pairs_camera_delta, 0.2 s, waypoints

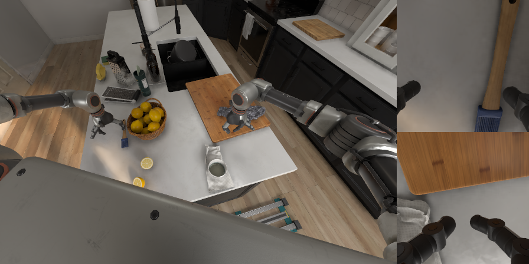R 172 -8 740, 0 56 83, 97 -20 14, 15, tips 0 -17 145, 23 103 129, 0 15 146, -23 102 129. L -482 -8 822, -1 56 83, 95 -24 17, 89, tips 0 53 145, 23 -103 129, 0 -53 146, -23 -103 129. Base. Head 15 56. Camera 723, 0 -56 -83

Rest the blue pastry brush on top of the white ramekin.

R: position x=+0 y=+0 z=+0 grip=+1 thumb thumb_x=+0 thumb_y=+0 thumb_z=+0 index index_x=+0 index_y=+0 index_z=+0 middle middle_x=+0 middle_y=+0 middle_z=+0 ring ring_x=+0 ring_y=+1 ring_z=-1 | L: position x=+2 y=+5 z=+2 rotation rx=+0.0 ry=+0.1 rz=+0.1 grip=+12 thumb thumb_x=+0 thumb_y=+7 thumb_z=+0 index index_x=+0 index_y=+0 index_z=+0 middle middle_x=+0 middle_y=-5 middle_z=+0 ring ring_x=+0 ring_y=+1 ring_z=+1 | base forward=+0 left=+0 turn_left=+0.0
